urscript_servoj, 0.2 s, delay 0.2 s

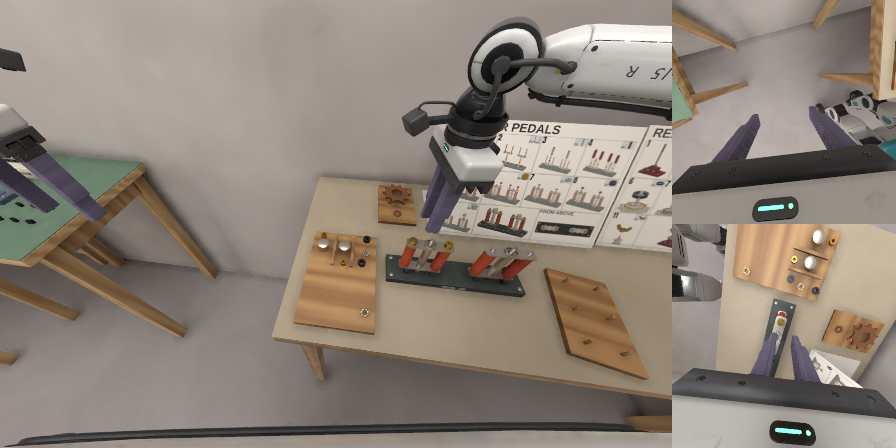R joints 113 43 -104 104 -74 88 151, 443 -191 179, 0 -1 -100, 100 -2 0, 27. L joints -34 114 41 91 110 -94 4, 433 453 229, 0 0 -100, -22 -98 0, 92. Torso joints 381. Base. Head -1 48. Camera 148 -2 498, 67 -1 -75, -2 -100 0
servoj([1.9691, 0.7446, -1.8182, 1.8216, -1.2846, 1.5366, 2.6290]) # right
rq_move(201) # right
servoj([-0.6019, 1.9894, 0.7213, 1.5854, 1.9122, -1.6347, 0.0663]) # left
rq_move(72) # left
set_torso([0.381])
set_base([0.000, 0.000, 0.0000])
set_head([-0.0164, 0.8417])

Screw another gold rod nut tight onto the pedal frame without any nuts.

servoj([1.8535, 0.4347, -1.7829, 1.5698, -1.3165, 1.4842, 2.1041]) # right
servoj([-0.6014, 1.9893, 0.7217, 1.5839, 1.9133, -1.6357, 0.0651]) # left
